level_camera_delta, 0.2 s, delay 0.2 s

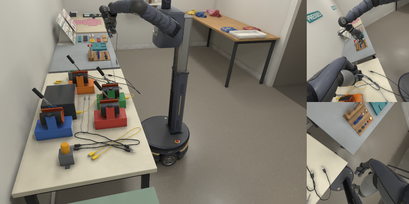R -365 581 2095, 38 74 -55, -5 62 79, 28, tips 15 25 124, 24 69 126, 6 68 125, -10 40 66, -22 39 59. L -282 466 1771, 9 99 5, 49 0 -87, 0, tips 14 -45 125, 25 -49 125, 4 -47 125, -10 -43 56, -22 -41 51. Base. Camera 1711, 2 52 85, 100 -4 0

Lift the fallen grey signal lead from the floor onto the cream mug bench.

R500500500500500500499t500500500i500500500m500500500r500500500l500500500 L500502502500500500500t502484494i496509496m501508495r500500500l500500500 B500500500
